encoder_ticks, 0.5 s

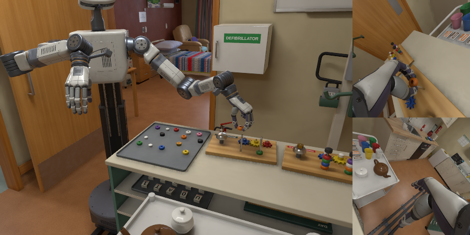R joints 88 13 -76 86 -128 90 -112, 625 21 329, 0 0 -100, 100 0 0, 96, tips 15 -12 123, 21 106 124, 4 106 125, -13 107 122, -28 104 102. L joints 22 44 16 79 19 -80 25, 535 645 155, 0 -1 -100, -67 -74 1, 22, tips 15 -29 124, 24 -66 125, 6 -66 125, -10 -43 56, -22 -42 51. Torso joints 796. Base. Camera 1531 250 640, -92 10 -39, 11 99 -2
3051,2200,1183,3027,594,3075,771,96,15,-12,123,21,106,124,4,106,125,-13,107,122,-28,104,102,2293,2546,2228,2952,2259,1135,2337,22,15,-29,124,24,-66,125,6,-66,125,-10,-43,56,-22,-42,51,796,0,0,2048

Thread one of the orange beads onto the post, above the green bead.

3051,2200,1184,3027,595,3076,771,96,15,-12,123,21,106,124,4,106,125,-13,107,122,-28,104,102,2484,2581,2162,2632,2240,1283,2257,7,16,-38,122,23,-61,124,6,-61,124,-10,-43,56,-22,-42,51,796,0,0,2048
